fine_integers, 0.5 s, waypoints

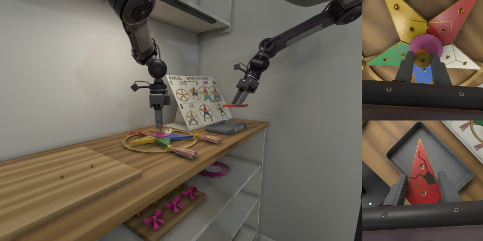R 452 -284 989, 24 44 -87, 88 -48 0, 47. L 530 93 928, 0 0 -100, 78 -63 0, 27. Base. Camera -99 456 1085, 79 -59 -19, -60 -80 -1
45179,-28448,98887,-24111,-14339,-6439,4749,52957,9289,92841,-28326,-13569,-32,2671,0,0,0

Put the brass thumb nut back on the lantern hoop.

45183,-28401,98902,-24108,-14342,-6440,3778,53261,8731,92567,-27968,-14288,-42,0,2,-4,1
